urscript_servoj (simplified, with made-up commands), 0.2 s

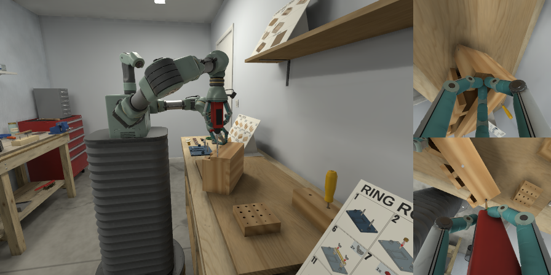R joints 131 58 -107 107 -110 128 -81, 410 -333 333, -1 -1 -100, -12 -99 1, 31, tips 0 -16 143, 28 4 142, -22 16 145. L joints 92 10 -89 106 -142 90 95, 506 -107 185, 42 -32 -85, 87 43 27, 5, tips 0 13 144, 8 -2 142, -9 -4 144. Torso joints 405. Base. Camera 221 -1138 462, 18 96 -22, 98 -18 -1
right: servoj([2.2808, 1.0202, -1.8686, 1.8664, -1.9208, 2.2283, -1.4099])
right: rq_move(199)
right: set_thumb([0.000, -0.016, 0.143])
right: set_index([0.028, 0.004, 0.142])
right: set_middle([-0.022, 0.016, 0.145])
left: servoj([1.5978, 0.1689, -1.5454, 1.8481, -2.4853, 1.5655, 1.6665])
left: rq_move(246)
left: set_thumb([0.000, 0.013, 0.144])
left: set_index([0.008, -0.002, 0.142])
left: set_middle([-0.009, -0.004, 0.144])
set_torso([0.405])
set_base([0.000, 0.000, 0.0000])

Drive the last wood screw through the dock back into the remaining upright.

right: servoj([2.2565, 1.0332, -1.8637, 1.8780, -1.9192, 2.2019, -1.3901])
right: rq_move(226)
right: set_thumb([0.000, 0.017, 0.117])
right: set_index([-0.014, -0.009, 0.112])
right: set_middle([0.023, -0.012, 0.101])
left: servoj([1.5964, 0.1668, -1.5472, 1.8431, -2.4832, 1.5652, 1.6640])
left: rq_move(217)
left: set_thumb([0.000, -0.016, 0.123])
left: set_index([-0.022, 0.014, 0.113])
left: set_middle([0.025, 0.015, 0.110])
set_base([0.000, 0.000, -0.0001])
